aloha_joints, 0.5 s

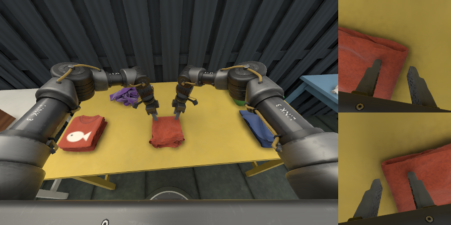R joints 90 4 -113 62 -63 22 58, 591 -46 846, -11 20 -97, -99 -8 10, 43. L joints 89 12 -110 72 -62 15 68, 581 84 847, -8 -21 -97, 99 8 -10, 43. Torso joints 727. Base. Camera 128 0 1419, 65 0 -76, 0 -100 0
[1.562, 0.206, -1.912, 1.255, -1.088, 0.270, 1.188, 0.39, 1.565, 0.062, -1.964, 1.075, -1.092, 0.377, 1.013, 0.39, 0.727, 0.000, 0.000, 0.000]

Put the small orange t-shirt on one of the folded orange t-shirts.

[1.558, 0.200, -1.915, 1.240, -1.089, 0.279, 1.182, 0.39, 1.561, 0.058, -1.967, 1.067, -1.088, 0.377, 1.009, 0.39, 0.727, 0.000, 0.000, 0.000]
